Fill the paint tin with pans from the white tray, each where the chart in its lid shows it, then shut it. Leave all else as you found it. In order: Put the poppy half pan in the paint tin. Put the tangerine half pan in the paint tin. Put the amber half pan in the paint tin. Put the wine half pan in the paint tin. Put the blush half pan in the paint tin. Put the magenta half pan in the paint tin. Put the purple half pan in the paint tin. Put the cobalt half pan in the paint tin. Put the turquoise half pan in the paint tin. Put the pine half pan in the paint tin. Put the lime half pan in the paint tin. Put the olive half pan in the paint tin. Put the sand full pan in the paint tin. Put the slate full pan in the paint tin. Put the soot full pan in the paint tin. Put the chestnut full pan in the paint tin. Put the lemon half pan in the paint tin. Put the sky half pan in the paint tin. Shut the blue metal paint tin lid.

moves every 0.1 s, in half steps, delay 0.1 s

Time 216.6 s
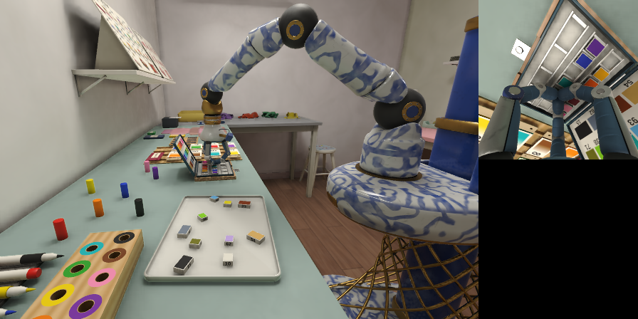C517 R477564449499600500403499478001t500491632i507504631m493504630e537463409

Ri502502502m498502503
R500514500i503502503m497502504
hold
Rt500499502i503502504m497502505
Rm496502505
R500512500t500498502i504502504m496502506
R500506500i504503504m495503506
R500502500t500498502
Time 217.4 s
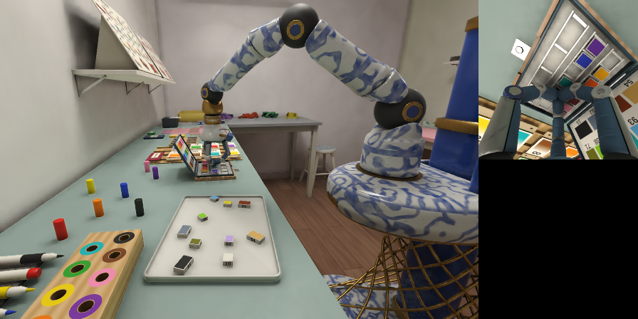C517 R477564449498600501403499478002t500490633i508504632m493504631e537463409

R500498500i504503504m494503506
hold
Rt500501499
R500508500
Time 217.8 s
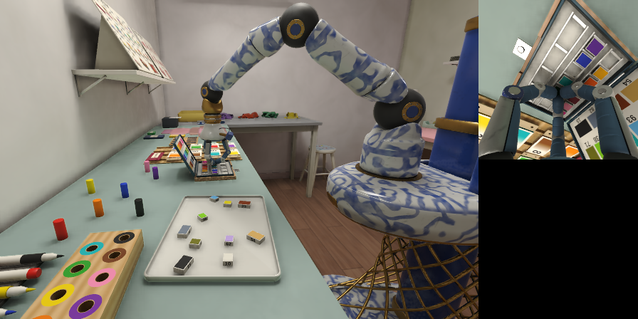C517 R477563449499600500403499478005t500489633i510506634m491505634e537463409

R500512500i501501501m496503502
R500516500
R500520500i501500501
hold
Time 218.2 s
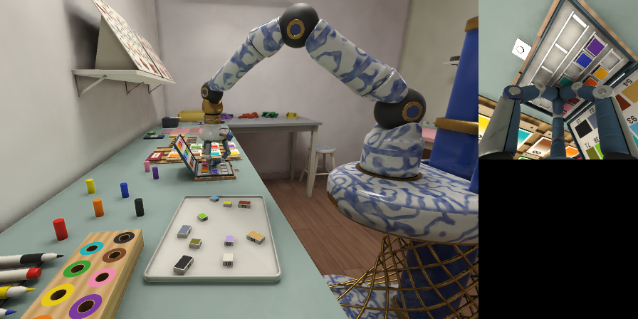C517 R477564449498600501403498478004t500490633i509505632m491505632e537463409

R500518498i501501502
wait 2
R500510498
R500504500i502501503
R500500500m496503505
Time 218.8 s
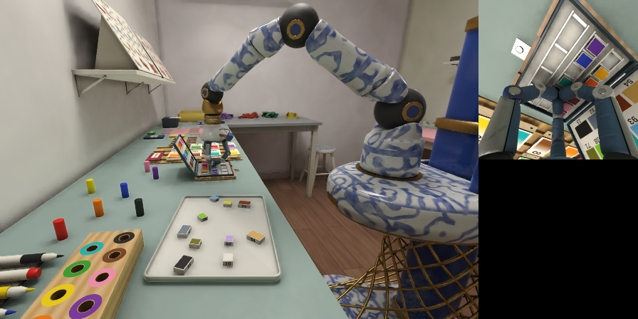C517 R477564449498600500403499478004t500490633i509505632m491505632e537463409

R500498500i502501503
Rm497503504
R498504498
R500510498
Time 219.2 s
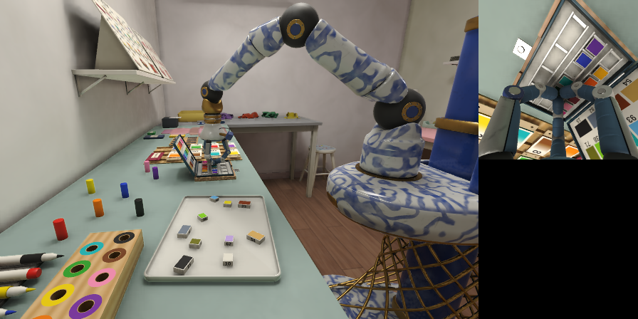C517 R477563449499600501403499478006t500490633i510506635m490506634e537463409

R500516500i499500500m498502502
R500518500i499500500
R500520498i499500500m499501502
hold
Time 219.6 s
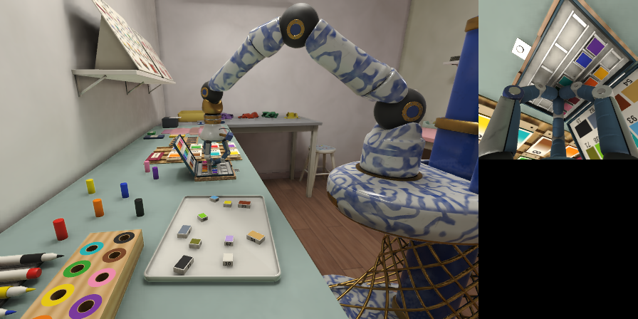C517 R477564449498600501403498478004t500490633i508504632m491505632e537463409

Ri501501501
Rm498502504
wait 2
R500520498i501502502m497502505
R500524498i502502502
hold
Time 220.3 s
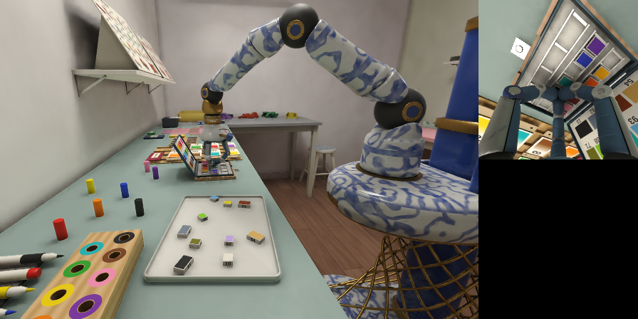C517 R477564449498600501403498478003t500491632i508504631m492505631e537463409

Rt500499501i502503503m497502506
hold
Rt500499502m496502507
Ri502503504
hold
Rt500498502i502504504m496502507
R502530498i502504504
R502536498i502504505m495502508
hold
Rt500498503i502504505
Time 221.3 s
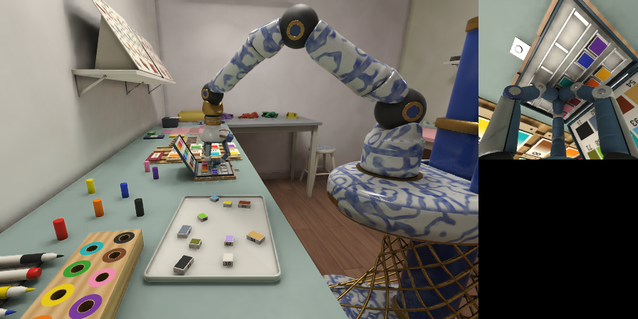C517 R477565449498600501403498478002t500491631i508505632m492504632e537464409

hold
Rt500498503m494503507
Ri503504505
Rt500497504m494504508
R500528496t500494504i506506506m491505508
R500514498t500487504i512510505m484509507
R501496492498502498500t500482503i517512504m480512506
R501476468500512498500t500481503i518512504m478513506
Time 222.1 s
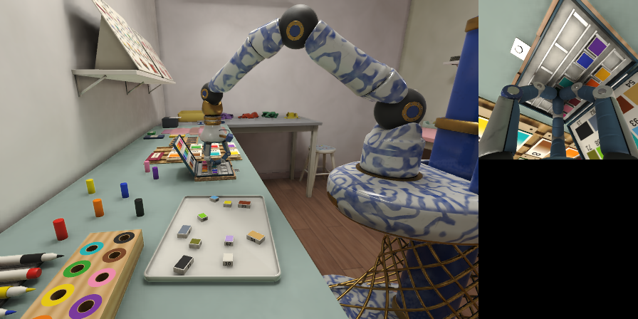C517 R477564448499600500402499478019t500481634i514510634m486508635e537463409

R502460440500524498500t500492500i514508502m484509503
R503460414500532500500t500502498i500499498m502499496e521470438
R504476404500536500500t500506498i495495497m508495495e519476432
R503488400500538500500i493494497m509495496e517484433
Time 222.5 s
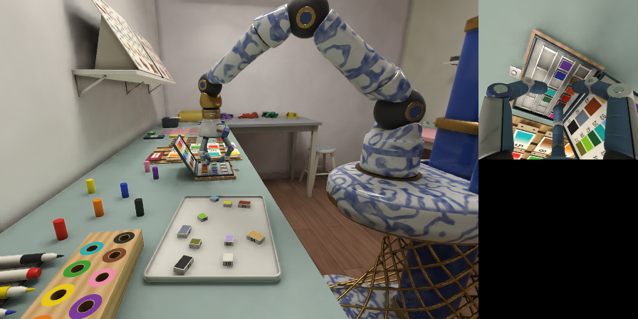C517 R478557433499600501400499499037t500476633i523515635m476514635e541458397

R502492402500538500500t500503499m505497498
R502494406498538500500m503499499
R504498408498538498500
R504502410500538498500
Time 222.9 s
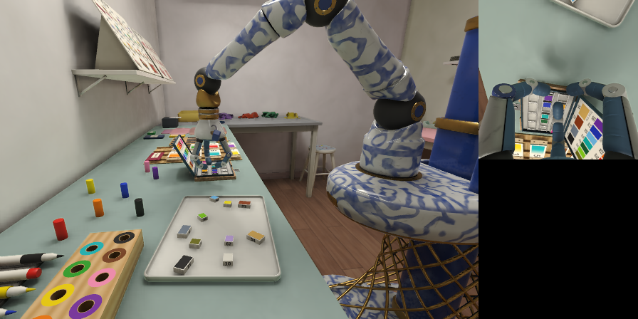C517 R478556413499600500403499526028t500479632i519511633m481511633e545456386

R504502410500538500500
R504504410498538500500
R504504410498538500500
R504506406500538500500
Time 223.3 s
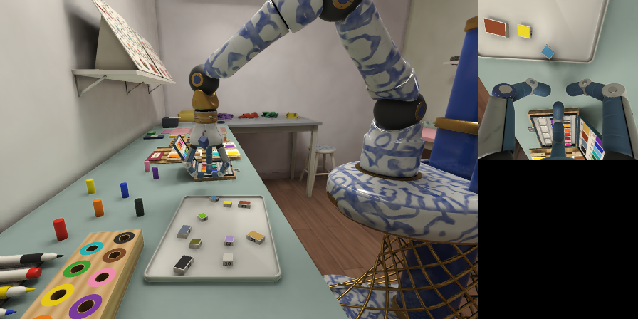C517 R479557394500600500414500551027t500479632i519511633m481511633e548456375

R504508402500538500500e516516441
R503512400500536500500e516520441
R503514400498534500500e514524445
R504516410498528500500e513522455
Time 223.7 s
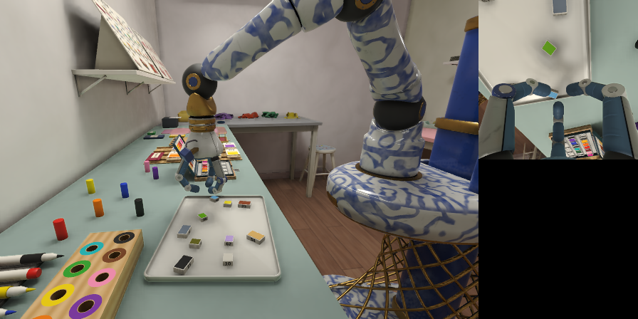C517 R480559373500600500430500572027t500479632i519511633m481511633e552460363

R504518426500520500500
R502516448500510500500
R501514468
R500512484
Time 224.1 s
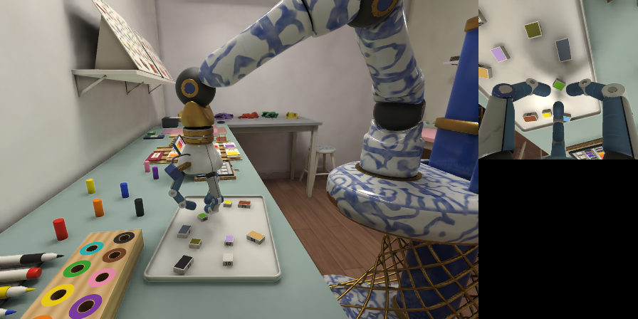C517 R480562361500600500438500578027t500479632i519511633m481511633e553464357

R499508494
R500504500
hold
R500500500
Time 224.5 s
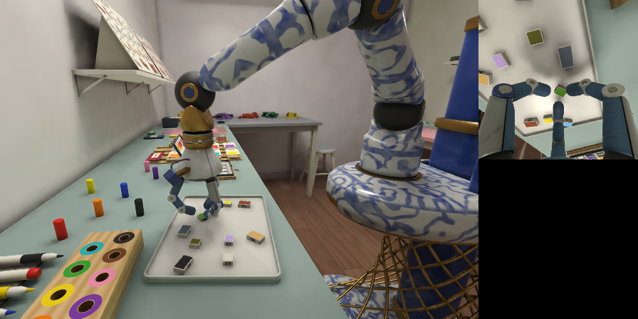C517 R480564360500600500437500578027t500479632i519511633m481511633e553465357

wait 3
R504508500500502500500
R508514501
R506516501
R502512500t500501500i497498499m503498499
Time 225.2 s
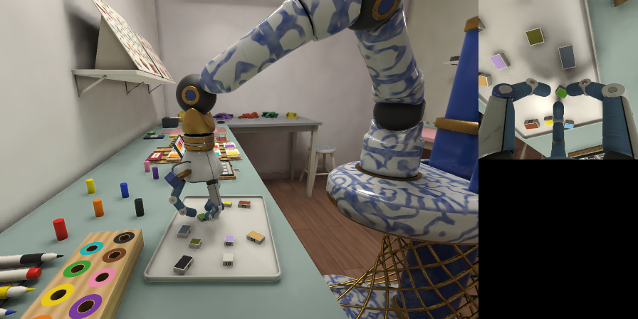C517 R481565360500600500438500578027t500479632i519511633m481511633e553465357

R500508502t500504500i495497499m505497499
R500504500
Rt500504500i496497500m504497500
Rt500504500i496498500m503498500
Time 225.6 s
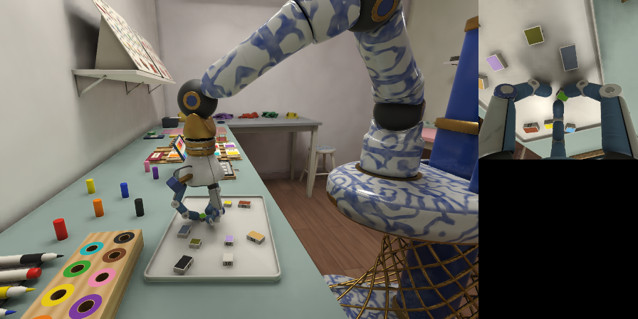C517 R481567360500600500438500578019t500482632i515509632m485509632e552466357

Ri500501500m499500500
Rt500499500i498500499m502500499
Rt500500499i495498497m505498497
Rt500501498i495497496
